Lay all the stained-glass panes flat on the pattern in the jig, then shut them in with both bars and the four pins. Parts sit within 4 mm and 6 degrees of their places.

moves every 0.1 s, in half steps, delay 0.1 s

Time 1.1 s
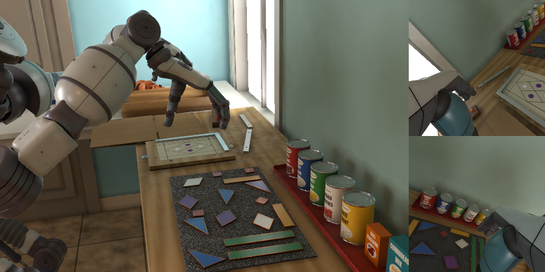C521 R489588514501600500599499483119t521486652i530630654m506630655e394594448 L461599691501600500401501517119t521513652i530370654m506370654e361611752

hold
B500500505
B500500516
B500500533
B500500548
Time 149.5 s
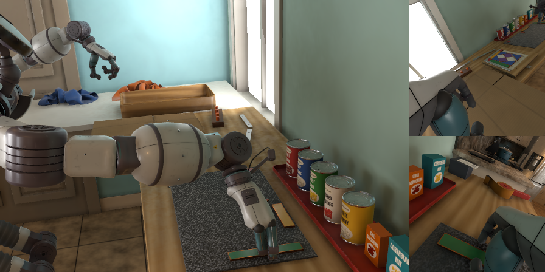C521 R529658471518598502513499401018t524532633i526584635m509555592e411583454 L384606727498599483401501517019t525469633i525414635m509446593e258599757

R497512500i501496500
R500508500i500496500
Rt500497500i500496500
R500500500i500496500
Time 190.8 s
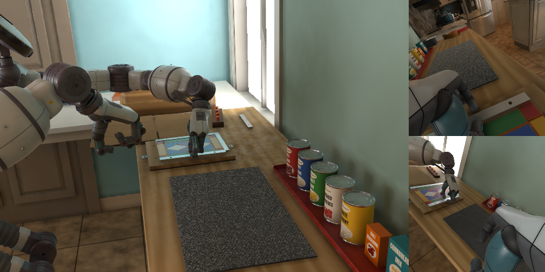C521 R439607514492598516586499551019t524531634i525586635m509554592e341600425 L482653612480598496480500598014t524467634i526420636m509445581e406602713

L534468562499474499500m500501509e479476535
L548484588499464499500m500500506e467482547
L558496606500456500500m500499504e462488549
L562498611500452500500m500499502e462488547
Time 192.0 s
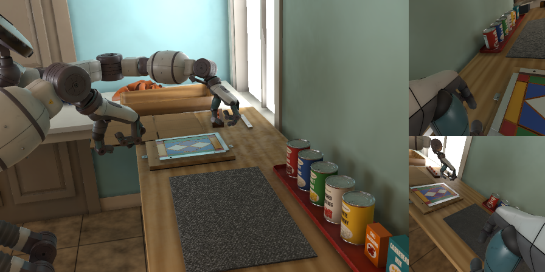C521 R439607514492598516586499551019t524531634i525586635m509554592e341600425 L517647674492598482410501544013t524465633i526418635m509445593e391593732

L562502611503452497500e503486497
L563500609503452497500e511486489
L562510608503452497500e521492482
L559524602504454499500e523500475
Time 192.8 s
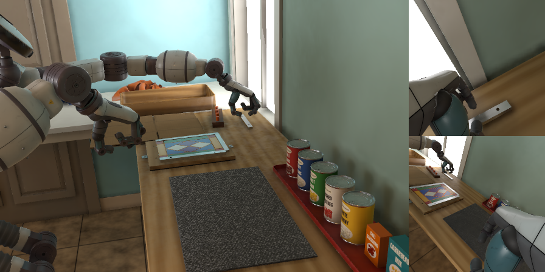C521 R439607514492598516586499551019t524531634i525586635m509554592e341600425 L539655713504598482401501487013t524465633i526418635m509445593e397594725

L503510500501498499500
hold
hold
hold
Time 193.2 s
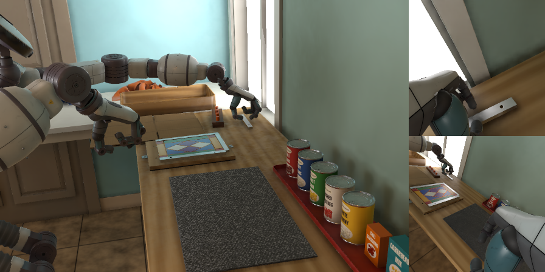C521 R439607514492598516586499551019t524531634i525586635m509554592e341600425 L539657713504598482401502486013t524465633i526418635m509445593e398595725

L497508500t500499500i500502500
L497514500503500500500t500495500i500505500
L497512500
Li500505500
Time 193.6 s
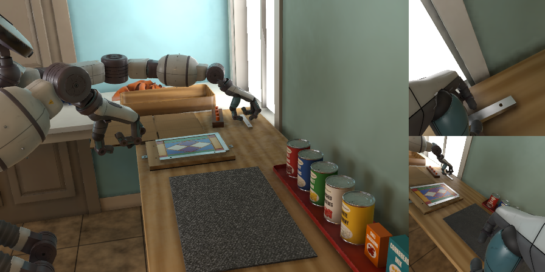C521 R439607514492598516586499551019t524531634i525586635m509554592e341600425 L539659713504599483401502486009t524463633i526421635m509445593e397595725

Li500505500
Li500505500
Lt500498500i501505500
L500502500t500500499i500501499m500500499
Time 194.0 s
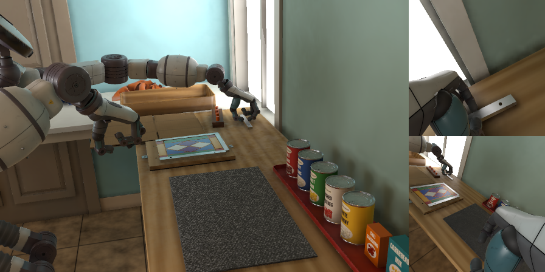C521 R439607514492598516586499551019t524531634i525586635m509554592e341600425 L539659713504599484401502486005t524461633i527426636m509445593e397595725

Lt501497498i501503497m500500497
Lt501493497i501506496m500501496
Lt501493497m500501496
L500498500t501492497i501508497m500500496
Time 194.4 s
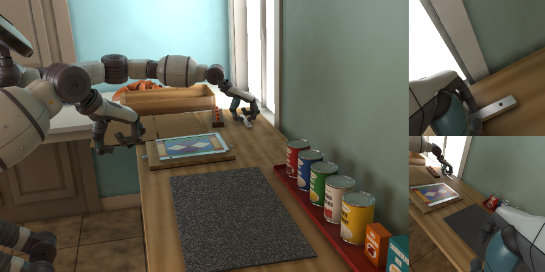C521 R439607514492598516586499551019t524531634i525586635m509554592e341600425 L539659713504599484401502486005t524461633i527426635m509446590e397595725

L500492500m500500496
L499482499t501491497m500500496
L496460496i502508496m500500496
L486442489
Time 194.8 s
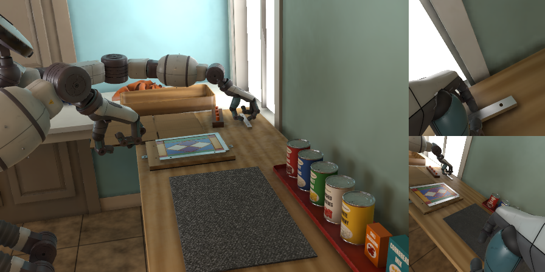C521 R439607514492598516586499551019t524531634i525586635m509554592e341600425 L539657713504599484401502486004t524461633i527426636m509446585e397594726

L463434469m500500496e464452535
L438440446e450444549
L415456429m500500497e438448556
L401476418m500499498e438460553
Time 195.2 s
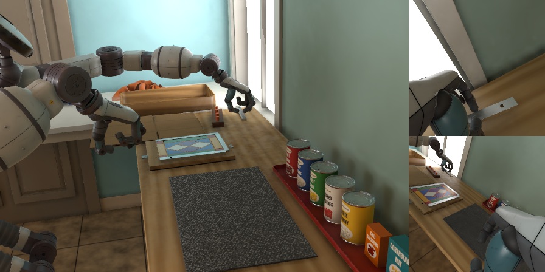C521 R439607514492598516586499551019t524531634i525586635m509554592e341600425 L529645705505599484401502486004t524461633i528426636m509446581e387583735

L397492413499498501500e442470546
L399498412e446478539
R500500500 L397502413e452486534
L397498410e459484527
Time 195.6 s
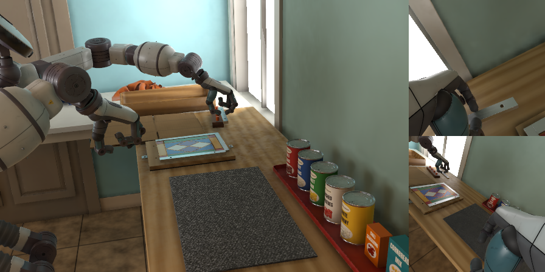C521 R439607514492598516586499551019t524531634i525586635m509554592e341600425 L508643687506599484401503485005t524461633i528426636m509445579e375578744

L396500412497500503500e469490520
L399500412e474490517
L399502412500498503500e483492511
L399500412500498503500e490494507
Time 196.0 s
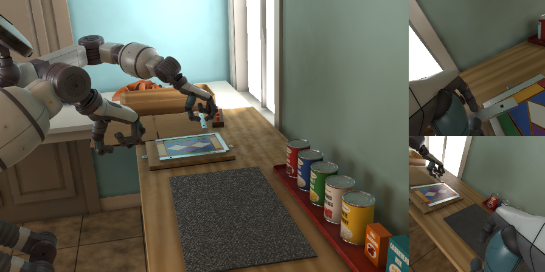C521 R439607514492598516586499551019t524531634i525586635m509554592e341600426 L486643668506598483401503484005t524461633i528426636m509445579e369576748

L397496410e494494503
L396500412e500494500
L397502410e509492494
L400502410500498503500e521486485
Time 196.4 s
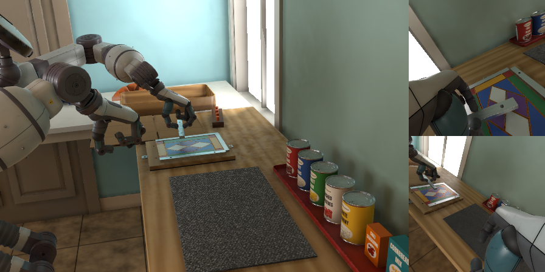C521 R439606514492598516586499551019t524531634i525586635m509554592e341600425 L465643650506598483401503483005t524461633i528426636m509445579e369575748

L406504416e528490480
L415508426e530496482
L441526449e528508483
L466540472e523518486
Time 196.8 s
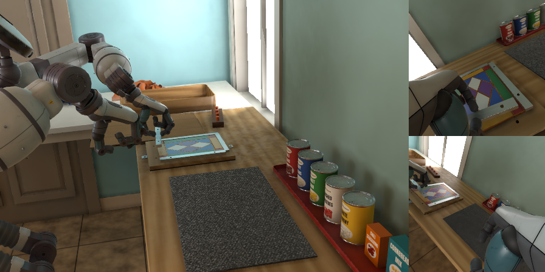C521 R439606513492598516586499551019t524531634i525586635m509554592e341600425 L446644634506598483402503482005t524461633i528426636m509445579e374574744

L486540489e513524496
L499526496499500501500e507512496
L500514500e503508497
L500502500e500504500
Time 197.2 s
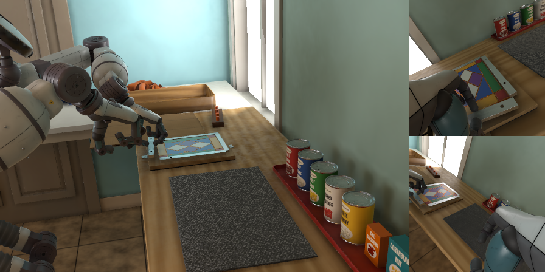C521 R439606514492598516586499551019t524531634i525586635m509554592e341599425 L443651631505598483402502482005t524461633i528426636m509445579e376577743

Le500504500
hold
hold
L500504500499498501500
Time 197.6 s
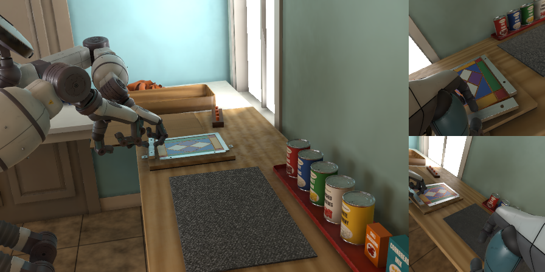C521 R439607514492598516586499551019t524531634i525586635m509554592e341600426 L443652631504598483402501482005t524461633i528426636m509445579e376578743

L500510500496494501500
L503514500496492501500t503491496m500499499
L504514501496490501500
L507510501
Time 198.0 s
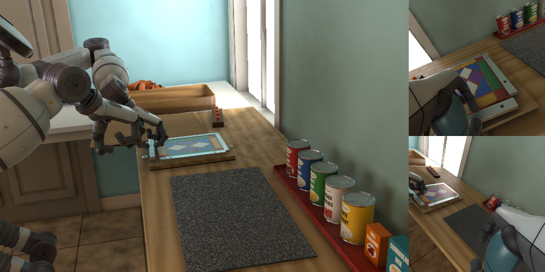C521 R439607514492598516586499551019t524531634i525586635m509554592e341600426 L443654631504598481402500478005t524461633i528426636m509444579e377580743

L508504500
L510498501
L508498503
hold
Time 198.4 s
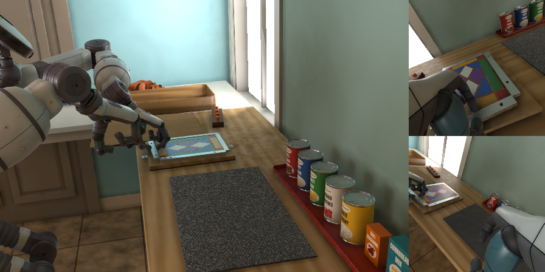C521 R439607514492598516586499551019t524531634i525586635m509554592e341600426 L445655631504598480403499476005t525461633i528426636m509444578e377581743

L503500500
hold
hold
L500500500500502500500
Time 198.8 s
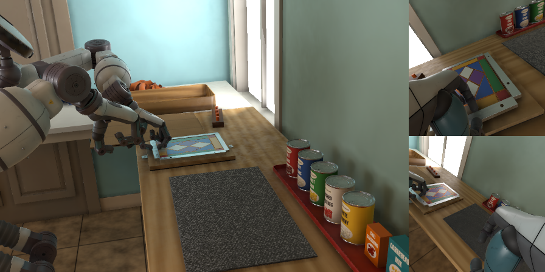C521 R439607514492598516586499551019t524531634i525586635m509554592e341600426 L446655631504598480403499476005t525461633i528426636m509444578e378581743

L499500501500504500500
L500500503500504500500
L501498501500504500500e496490501
hold
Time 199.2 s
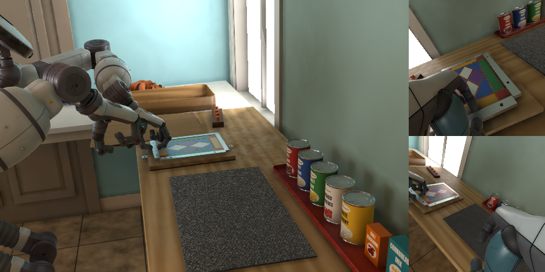C521 R439607514492598516586499551019t524531634i525586635m509554592e341600426 L446655632504598480402499479005t525461633i528426636m509444578e377580744

hold
hold
hold
L500502500t500493497i500506497
Lt500498499i500502499
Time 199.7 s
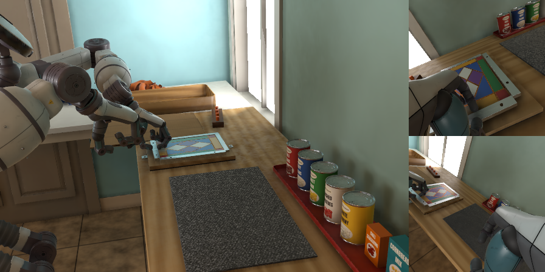C521 R439607514492598516586499551019t524531634i525586635m509554592e341600425 L446655632504598480402499479005t525461633i528426636m509444578e377580743

Lt500501500i500499500
hold
Lt500502500i500499500
Lt500503500i500496500m500501504
L500492500t500506500i499493500m500501507
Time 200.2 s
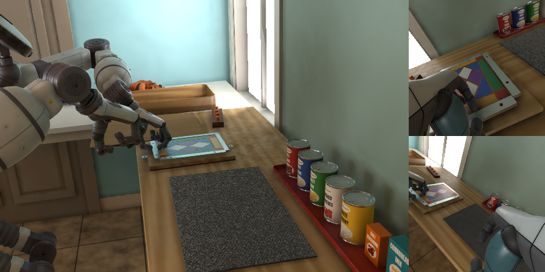C521 R439607514492598516586499551019t524531634i525586635m509554592e341600425 L446655632504598480402499479008t525462633i527425636m509444579e377580743

L500480503t499509502i498490500m500500507
L510466516t499506500m500500507
L522458531501500501500m500500507
L544466561504500501500t500500499m500501506e466476522
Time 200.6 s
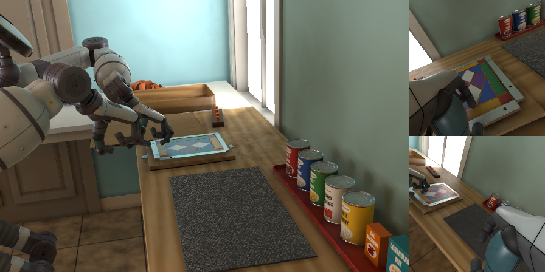C521 R439607514492598516586499551019t524531634i525586635m509554592e341600425 L448649635504598480402499479019t524470634i525415636m509445588e374577745

L560482587506502500500m500501504e457486525
L572494604507502501500e456496527
L574498609507500501500e463500522
L574500609506500500500e472504517
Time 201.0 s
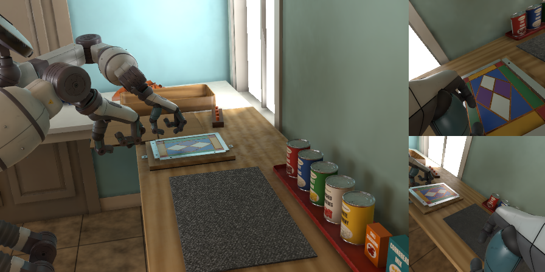C521 R439607514492598516586499551019t524531634i525586635m509554592e341600425 L462646655502599485402499480019t525469633i525415636m509446592e366575750

L576500608506500500500e477502511
L577500609508500500500e486500508
L576502608508502500500e493502504
L576498608507502499500e500502500
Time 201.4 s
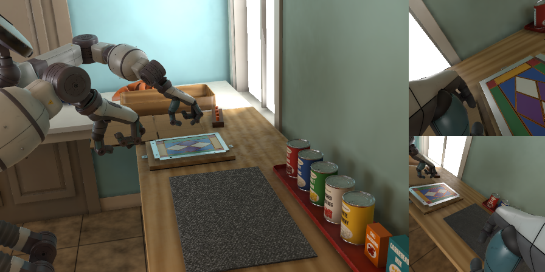C521 R439607514492598516586499551019t524531634i525586635m509554592e341600425 L478646679501599490402499481019t525469633i525415636m509446592e363576752

L576500608507500499500e506504497
L576500608508500500500e513504493
L576502608508500500500e518508490
L574500606508500500500e526504486
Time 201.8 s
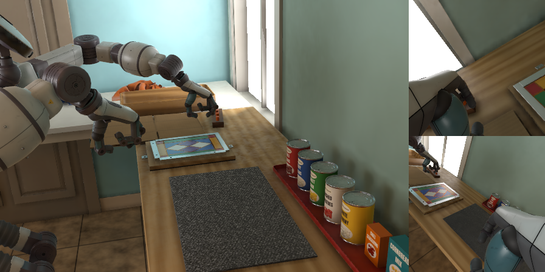C521 R439607514492598516586499551019t524531634i525586635m509554592e341600425 L494646702500600495402499482019t525469633i525415636m509446592e365577750

L573500602507500499500e527508485
L560502584507500499500e527510485
L545510562e521512487
L525514534504500499500e514508492
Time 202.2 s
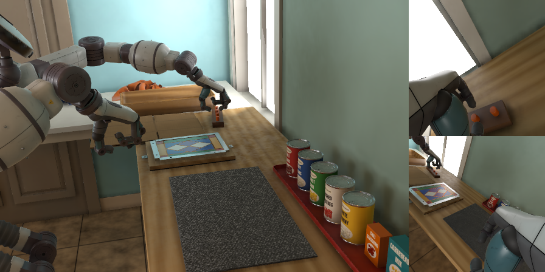C521 R439607514492598516586499551019t524531634i525586635m509554592e341600426 L507647720500600498402500482019t525469633i525415636m509446592e371579747

L510516513
L500512500
hold
hold
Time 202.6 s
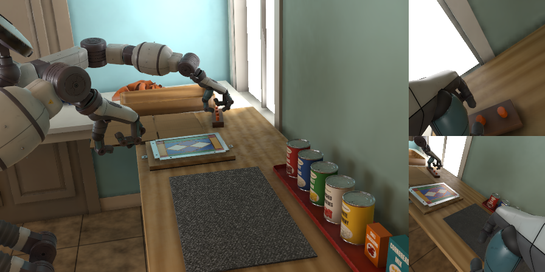C521 R439607514492598516586499551019t524531634i525586635m509554592e341600425 L508649722500600500402500482019t525469633i525415636m509446592e372579747

hold
L499510499t499498500i500503500
L499518499t500495500i501506500
L499524499
L500520500t500496500i501506500
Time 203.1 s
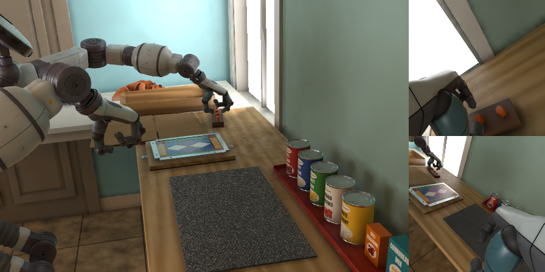C521 R439607514492598516586499551019t524531634i525586635m509554592e341600425 L508651722501600500402500482014t524467633i526419636m509446592e372581747

L499514499i501506500
L499508499i501506500
Lt500498500i501506500
Lt500497500i500506500
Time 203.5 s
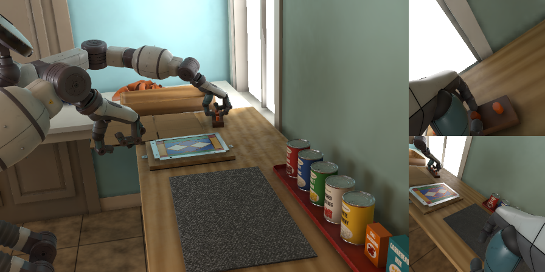C521 R439607514492598516586499551019t524531634i525586635m509554592e341600425 L508654722501600500402501482007t524464633i527426636m509446592e372582747

Lt500496500i500506500
Lt500500499i500501499
Lt500497498i500503497m500500499
L500500500t500494497i501505496m500500496
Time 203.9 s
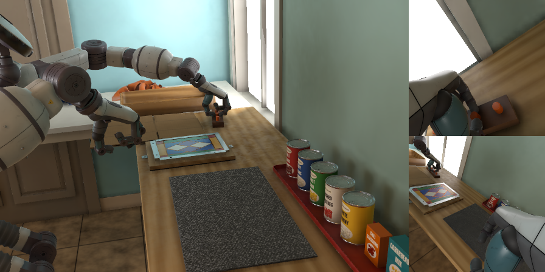C521 R439607514492598516586499551019t524531634i525586635m509554592e341600425 L508654722501600500402501482005t524462634i527429636m509446592e372582747

L500492500t501492497i502508496
L500482500m500500496
L500466500t501492497i501509496m500500496e497482500
L500450500m500500496e494476500
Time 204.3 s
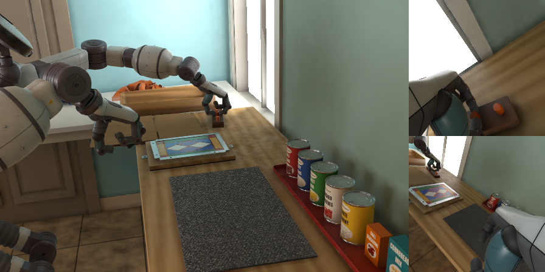C521 R439607514492598516586499551019t524531634i525586635m509554592e341600425 L508652722501600500402501482003t524461632i528430635m509446588e372580747

L499438490m500500496e496472499
L500438475m500500496e499470496
L497454443500500500500e507474490
L495472412m500500496e513480487
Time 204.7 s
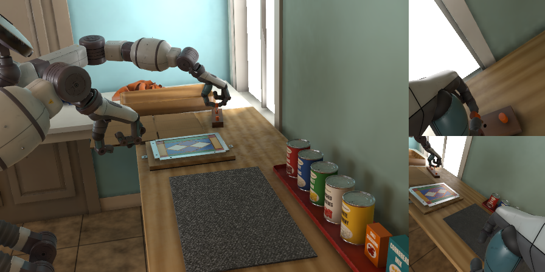C521 R439607514492598516586499551019t524531634i525586635m509554592e341600425 L508640718501600500402501482002t524461632i527430635m509446583e372575746

L495486387501500499500e524478479
L495494378e533482473
L492500376m500499498e537484469
L492500376e540488466
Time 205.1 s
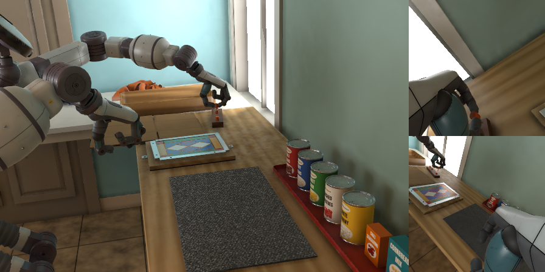C521 R439607514492598516586499551019t524531634i525586635m509554592e341600425 L506637695502600500402502482002t524461632i527430635m509446580e378571741

L493500374500502497500e544490462
L493502374e545488458
L492498376e547486454
L492500376e551486446
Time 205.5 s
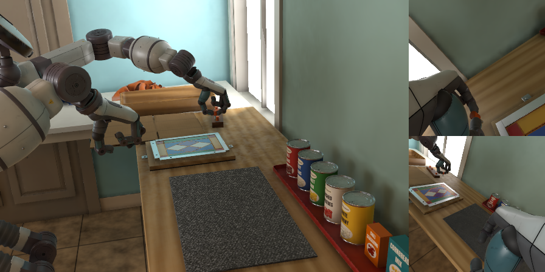C521 R439607514492598515586499551019t524531634i525586635m509554592e341600426 L505637668503600500402503483003t524461632i527430635m509445578e387568732

L492500376499500499500e550488445
L493500374e551492441
L492502376501500499500e553492434
L493500377e551490430
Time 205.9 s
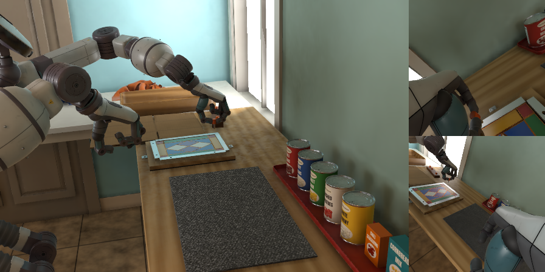C521 R439606514492598515586499551019t524531634i525586635m509554592e341599425 L503637641504600500402504483003t524461632i527430635m509445578e398566719

L493508388501500499500e547494431
L495512404e540502441
L496528436499500499500e530516459
L497540469e517520480
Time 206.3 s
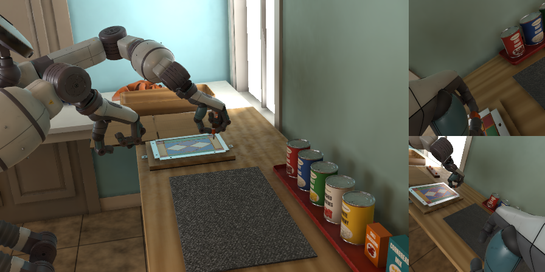C521 R439606513492598516586499551019t524531634i525586635m509554592e341599425 L502639619505600501402505483003t524461632i527430635m509445578e407566706

L500540492
L501522499
L500512500
hold
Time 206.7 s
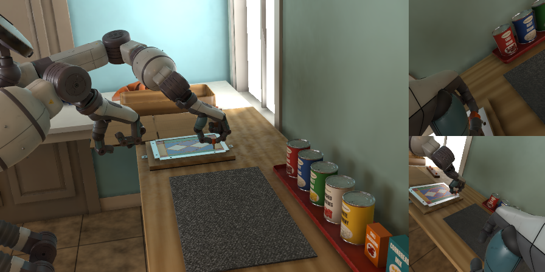C521 R439607514492598516586499551019t524531634i525586635m509554592e341600426 L502646617505600500402505482003t524461632i527430635m509445578e408569706

hold
hold
hold
L501502501501500499500
L501504501503500497500
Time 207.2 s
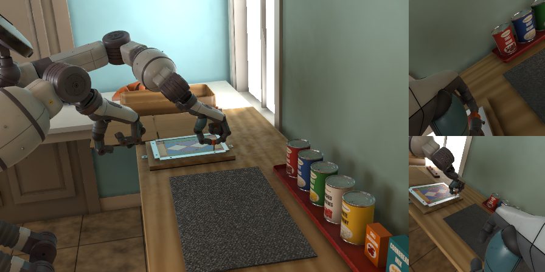C521 R439607514492598516586499551019t524531634i525586635m509554592e341600425 L502646617506600500402506482003t524461632i527430635m509445578e408569706

L500508500
L500510500501498499500
L500510500
L500510500
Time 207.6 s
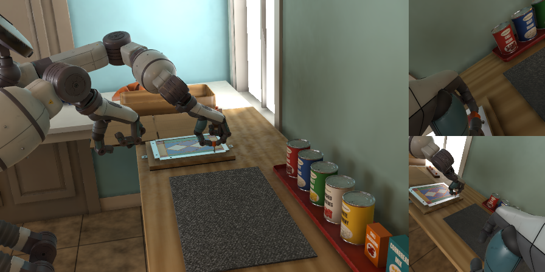C521 R439607514492598516586499551019t524531634i525586635m509554592e341600425 L502648617507600502402507482003t524461632i527430635m509445578e409570705

L500510500
L501512501
L500512503
L499512501
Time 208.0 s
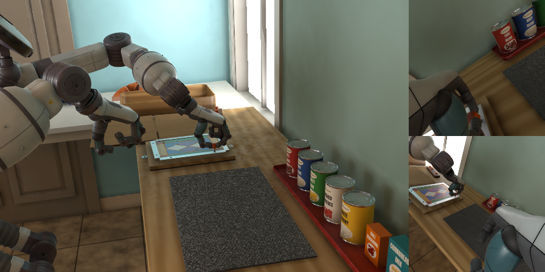C521 R439607514492598516586499551019t524531634i525586635m509554592e341600425 L502650617507600502402507482003t524461632i527430635m509445578e409572705

L500510500
L500510500e503498494
L500510500
L500508500
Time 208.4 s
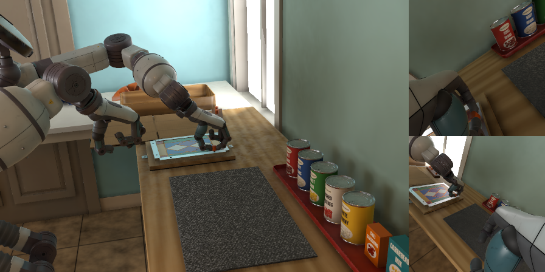C521 R439607514492598516586499551019t524531634i525586635m509554592e341600425 L502652617507600502402507482003t524461632i527430635m509445578e409572705

hold
hold
hold
L500500500t501494499i501507497
L500502500t500498500i500502499
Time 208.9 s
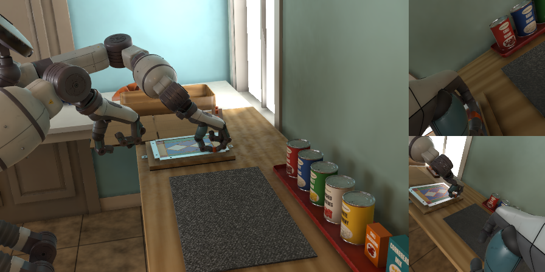C521 R439607514492598516586499551019t524531634i525586635m509554592e341600425 L502653617507600502402507482003t524461632i527430635m509445578e409573705

Lt500501500i500499500
hold
Lt500501499
L500498500t500501499i500499499
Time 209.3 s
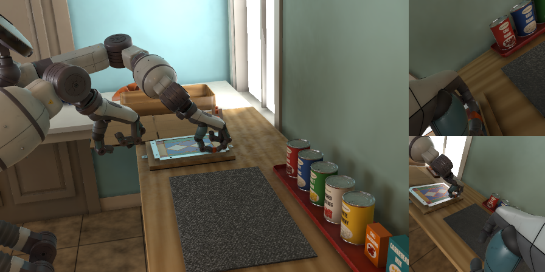C521 R439607514492598516586499551019t524531634i525586635m509554592e341600425 L502653617507600502402507482005t524462633i527429636m509445578e409573705

L500492500t500503500i499497500
L500484500t501508502i499491499m500501504
L500472503t500509501i498487500m500501507
L500464508t500507501m500500507
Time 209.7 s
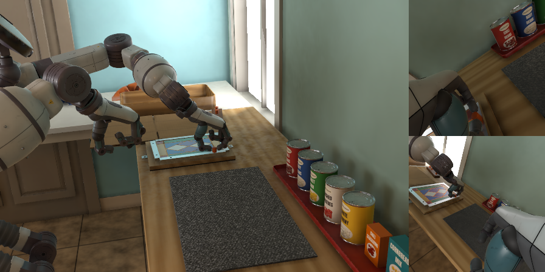C521 R439607514492598516586499551019t524531634i525586635m509554592e341600425 L502651617507600502402507482013t524467633i526423635m509445580e409571705

L503470534t500502499i499494500m500500508e482482524
L504486561t500499500m499500507e473490541
L507496592500500503500t500497500m499500506e462496558
L508500613m500500504e452502571
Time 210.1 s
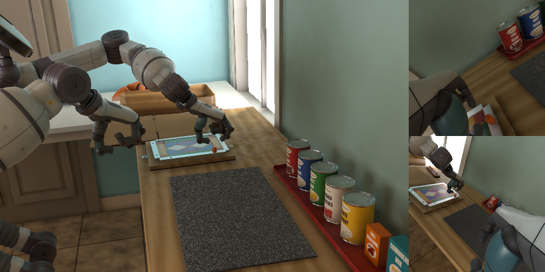C521 R439607513492598516586499551019t524531634i525586635m509554592e341600425 L503646626507600502402507482020t524471633i525415635m509446590e404569713

L508500624499500504500m500500502e447504572
L508500624e446510570
L509500623499500501500e447512563
L508502624499500501500e447506558
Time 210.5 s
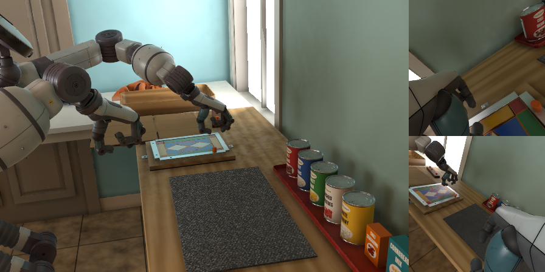C521 R439606514492598516586499551019t524531634i525586635m509554592e341600425 L505646652505600501402505482019t524469633i525415635m508446593e393571727

L508502624500500503500e449510554
L509496623500500503500e455510545
L509500623e455510542
L509498623499500501500e456508538
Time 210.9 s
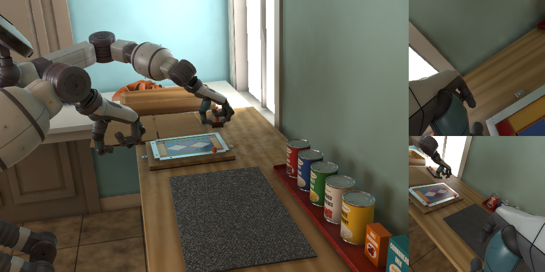C521 R439607514492598516586499551019t524531634i525586635m509554592e341600425 L506646678503600501402503482019t524469633i525415635m508446593e383573737

L508500622e462510532
L507502615499500501500e470512527
L507506592500500503500
L505508565
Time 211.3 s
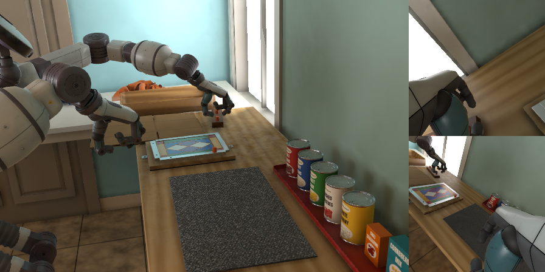C521 R439607514492598516586499551019t524531634i525586635m509554592e341600425 L508646703501600500402501482019t524469633i525415635m508446593e376575743

L503514534
L500516511
L500512500500500500500
hold
